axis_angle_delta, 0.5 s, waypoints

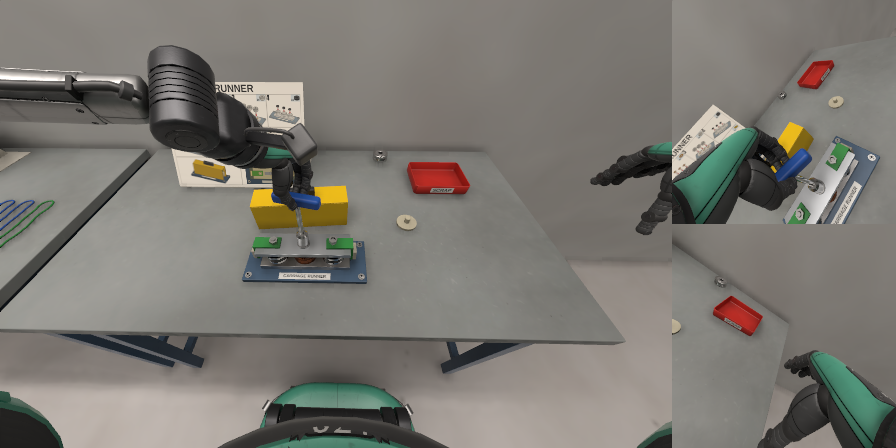R 428 -479 1021, 1 0 -100, 99 -14 1, 96, tips 15 -12 123, 21 106 124, 4 106 125, -13 107 122, -28 104 102. L 431 81 1014, 0 -1 -100, -92 39 0, 14, tips 17 -32 124, 20 -62 124, 4 -60 125, -13 -57 121, -27 -59 110. Base. Camera 139 2 1288, 65 2 -76, 2 -100 0

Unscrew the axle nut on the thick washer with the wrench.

right position: 0.0 0.0 0.0; rotation: 0.02 0.36 0.93 0.9; thumb: 0.0 0.0 0.0; index: 0.0 0.0 0.0; middle: 0.0 0.0 0.0; ring: 0.0 0.0 0.0; little: 0.0 0.0 0.0
left position: 0.0 0.1 0.6; rotation: 0.01 0.01 1.00 22.9; gripper: 0.0; thumb: -0.2 -2.3 -0.9; index: 0.0 1.2 -0.4; middle: 0.1 0.9 -0.4; ring: 0.1 0.5 -0.2; little: 0.0 0.0 0.0
base: 0.0 0.0 0.0
